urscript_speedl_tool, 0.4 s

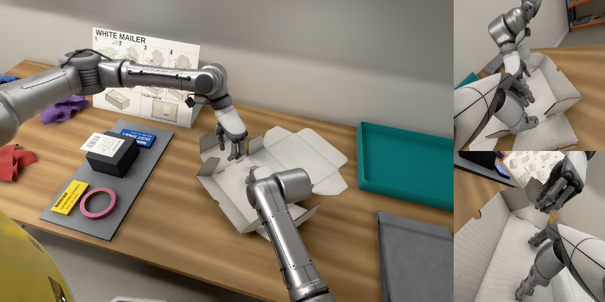R 116 737 461, 1 100 2, -33 -2 94, 100, tips 9 -6 134, 25 109 136, 4 111 134, -11 44 69. L 20 662 571, -8 100 -2, -68 -3 73, 29, tips 15 -28 134, 26 -74 135, 7 -74 135, -11 -43 71. Base. Camera 754, 2 76 65, 100 -3 0

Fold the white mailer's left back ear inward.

speedl(in_tool([0.000, 0.000, 0.000, 0.00, 0.00, 0.00]), a=5) # right
rq_move(8) # right
set_thumb([0.000, 0.000, 0.000]) # right
set_index([0.000, 0.000, 0.000]) # right
set_middle([0.000, 0.000, 0.000]) # right
set_ring([0.000, 0.000, 0.000]) # right
speedl(in_tool([-0.188, -0.012, -0.028, 0.01, -0.10, 0.00]), a=5) # left
rq_move(182) # left
set_thumb([0.000, 0.000, 0.000]) # left
set_index([0.000, 0.000, 0.000]) # left
set_middle([0.000, 0.000, 0.000]) # left
set_ring([0.000, 0.000, 0.000]) # left
set_base([0.000, 0.000, 0.000])
